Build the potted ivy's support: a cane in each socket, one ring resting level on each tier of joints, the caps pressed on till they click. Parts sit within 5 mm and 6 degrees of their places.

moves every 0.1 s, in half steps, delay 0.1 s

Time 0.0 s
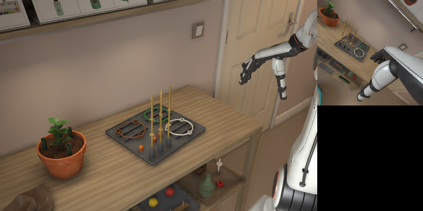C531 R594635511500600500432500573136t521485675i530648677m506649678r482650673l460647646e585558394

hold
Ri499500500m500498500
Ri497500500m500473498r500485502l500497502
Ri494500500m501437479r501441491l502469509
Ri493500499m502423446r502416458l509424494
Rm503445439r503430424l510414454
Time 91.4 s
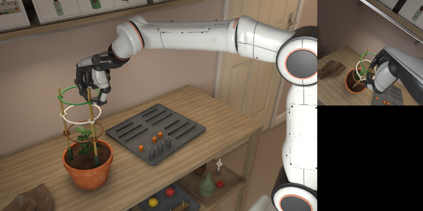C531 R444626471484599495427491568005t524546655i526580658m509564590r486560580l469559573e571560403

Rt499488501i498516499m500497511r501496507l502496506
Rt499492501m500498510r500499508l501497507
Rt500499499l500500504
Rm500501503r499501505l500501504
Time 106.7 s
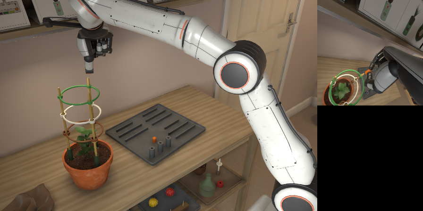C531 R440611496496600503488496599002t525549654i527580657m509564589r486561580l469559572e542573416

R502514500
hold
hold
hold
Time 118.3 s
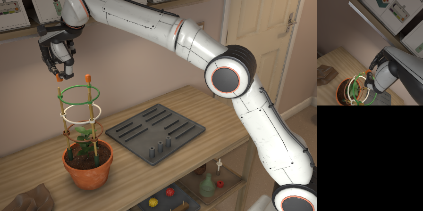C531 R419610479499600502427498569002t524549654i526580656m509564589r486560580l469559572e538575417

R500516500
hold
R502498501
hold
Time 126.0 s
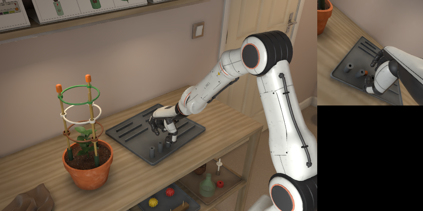C531 R503708528496600503434495575023t524535655i524597656m509562605r486557594l470555585e564573439

hold
R501498498
hold
R500504498t501505500i501495500
R498514500
R498524500i501495500
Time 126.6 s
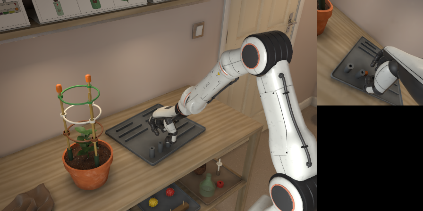C531 R503708528496600503434495575021t524536655i524597656m509562605r486557594l470555585e564573439

R500524498t500502500i500495500
R501520498t500502500i500495500
R501516498t500502500i500495500
R500508500t500503500i501495500
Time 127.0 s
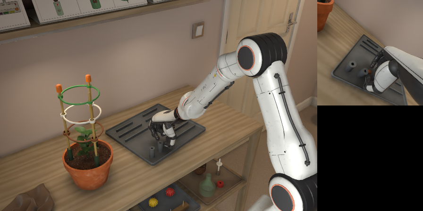C531 R502714528496600503434495575013t524541655i525590656m509562605r486557594l470555585e562576442

R500502500t500503500i501495500
Rt500504500i501495500
Rt500504500i500495500
Rt500504500i500495500
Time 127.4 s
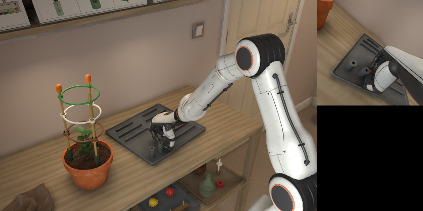C531 R502715528496600504434495575007t525545655i526584657m509562605r486557594l470555585e561576443

Rt500504500i500495500
Rt500501498i500498498m500500499r500500499l501500499
R502490500t500505497i501495497m500500496r500500496l501501497
R502476500t501508496i502492495m500499495l501501496
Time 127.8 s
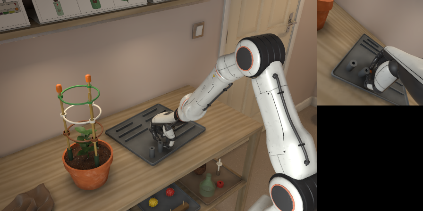C531 R502715528496600503434495575003t524547655i526581657m509562605r486557594l470555584e561576443

R502456500m500500495r500500496l501501496
R500444498t501509497i501491496m500500495r500500496l501501496
R497436495m500500496r500500496
R488428486499496502500m500500496r500501496l500501497
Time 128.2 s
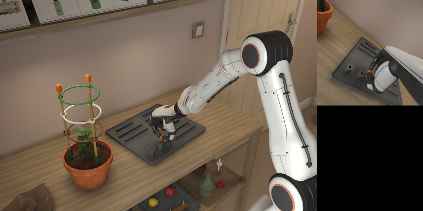C531 R502705528496600504434495575002t524548654i526580656m509562598r486557588l470557579e564573438

R480422476499492504500m500500496r500501496l500501497
R471418466498488507500m500500496r500501496l500501497
R463414458498484509500m500500496r500501496l500501497
R460414454498482509500
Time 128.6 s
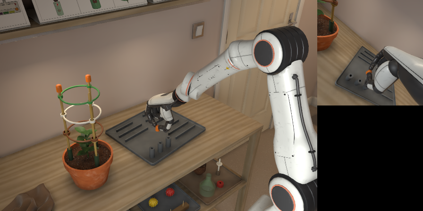C531 R497688523492600503429492570002t524548655i526580657m509562593r486558583l470558575e568567429

R458414455498482507500m500501497r499501497l500501498
R458412455497482505500
R458412455497482505500m500502498r499502498
R458412455497482505500
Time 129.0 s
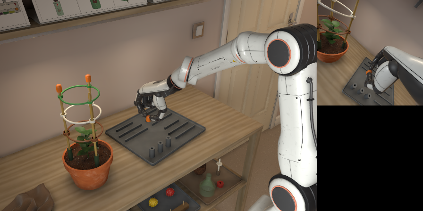C531 R487669513488599502421489561002t524548655i526580657m509563589r486559580l469559573e571563418

R458414455497482503500
R456414455499482502500
R453414454499484502500
R453414452498484500500
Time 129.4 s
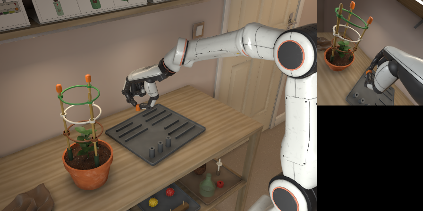C531 R478651504486599500414488550003t524548655i526580657m509564589r485560580l469559573e574560411

R453416452500482498500
R451418451500482498500
R448420449501484498500
R445422446501484498500
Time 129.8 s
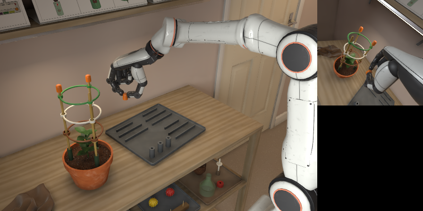C531 R467633493488599499409489539003t524548655i526580657m509564589r485560580l469559573e574560408

R445426444501486496500t501508497i502492496r500501499
R440432443501486496500t501509496i502491495
R438438443501486496500
R438444443501486496500
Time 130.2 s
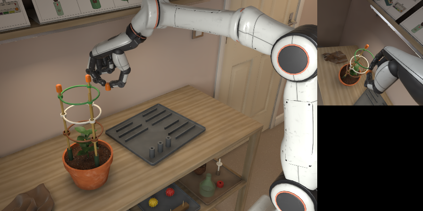C531 R454618481492600500405492529003t524548654i526580657m509564589r486560579l469559573e571560408

R446454448501490496500t501508497i501492496
R461474460500494498500t501507497i501493496
R475494473500494500500i501492496
R488512486i501493496
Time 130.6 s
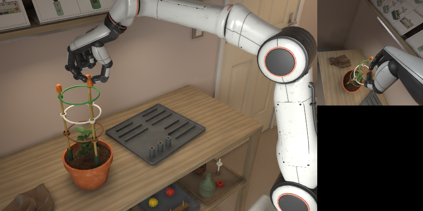C531 R444610471496600501403496523003t525548654i526580657m509564589r486561579l469559573e564562409

R499516496
R504510499i502492496r500501500
hold
hold
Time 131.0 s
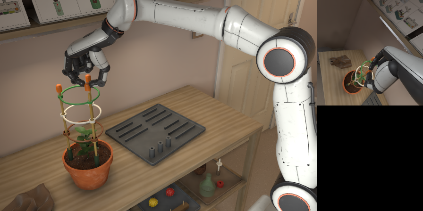C531 R442613470495600501402495522003t525548654i526580657m509564589r486561579l469559573e564562409

Ri501492496
hold
hold
R504496501
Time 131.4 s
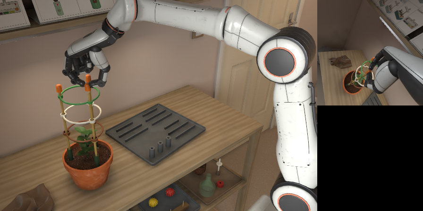C531 R442613470495600501403495522003t525548654i526580657m509564589r486561580l469559573e564562409

hold
R504498501
hold
hold
R505500497
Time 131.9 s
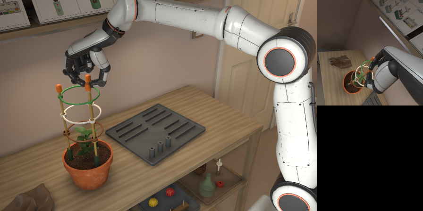C531 R443613471495600501403495522003t525548654i526580657m509564589r486561580l469559573e564562409

R507502494502500501500t501511496i502489494m500500501
R507504494t502514494i503487492
R505506497t502513495i503487493
R502510500t501508498i502491496m500500499l500500499
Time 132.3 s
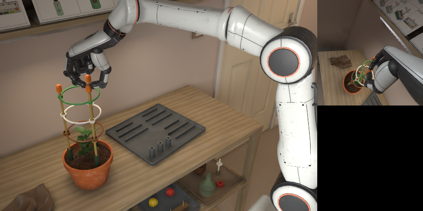C531 R443614470494600502403494522003t525548654i526580657m509564589r486561580l469559573e565561408

R502514500
R504516499t501508497
R504516499
R502516500
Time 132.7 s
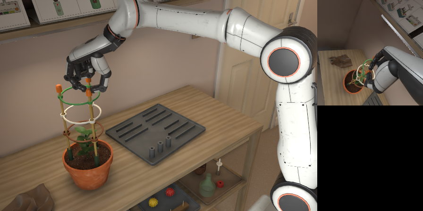C531 R443617470495600502403494522003t525548655i527580657m509564588r486561579l468559572e565561408

R502520500
R504526499i501491495
R504530499t501511496i501489494
R502528500t502513496i502488494
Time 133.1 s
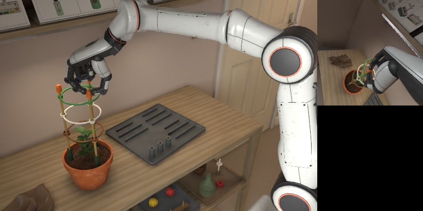C531 R443620470494600502403493522003t524547654i526580656m509564588r486561579l468559572e565561408

R502524500t501514495i502486494
Rt502516494i503485493
Rt502518493i503483492
hold
